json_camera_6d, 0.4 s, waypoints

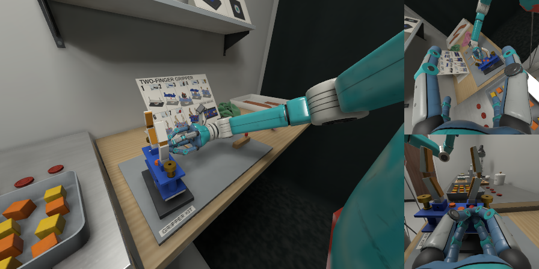R -92 30 383, -82 26 -51, -41 35 84, 0, tips 0 -6 123, 8 0 124, 0 6 124, -8 0 124. L -298 -119 51, 66 12 74, 67 35 -65, 126, tips 0 73 123, 73 0 123, 0 -73 123, -73 0 123. Base. Head -42 28. Camera 1184, 0 -88 -47
{"right": {"position": [-0.092, 0.030, 0.383], "rotation": [-0.400, -0.898, 0.183, -0.412, 0.354, 0.839], "gripper": 0.000, "thumb": [0.000, -0.006, 0.123], "index": [0.008, 0.000, 0.124], "middle": [0.000, 0.006, 0.124], "ring": [-0.008, 0.000, 0.124]}, "left": {"position": [-0.298, -0.119, 0.051], "rotation": [0.339, -0.930, -0.144, 0.674, 0.347, -0.653], "gripper": 0.126, "thumb": [0.000, 0.073, 0.123], "index": [0.073, 0.000, 0.123], "middle": [0.000, -0.073, 0.123], "ring": [-0.073, 0.000, 0.123]}, "base": [0.000, 0.000, 0.000], "head": [-0.733, 0.487]}

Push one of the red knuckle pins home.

{"right": {"position": [-0.092, 0.029, 0.383], "rotation": [-0.400, -0.898, 0.183, -0.412, 0.354, 0.839], "gripper": 0.000, "thumb": [0.000, -0.002, 0.121], "index": [0.001, 0.000, 0.120], "middle": [0.000, -0.001, 0.120], "ring": [-0.002, 0.000, 0.121]}, "left": {"position": [-0.298, -0.119, 0.051], "rotation": [0.340, -0.929, -0.144, 0.674, 0.348, -0.652], "gripper": 0.126, "thumb": [0.000, 0.073, 0.123], "index": [0.073, 0.000, 0.123], "middle": [0.000, -0.073, 0.123], "ring": [-0.073, 0.000, 0.123]}, "base": [0.000, 0.000, 0.000], "head": [-0.733, 0.487]}
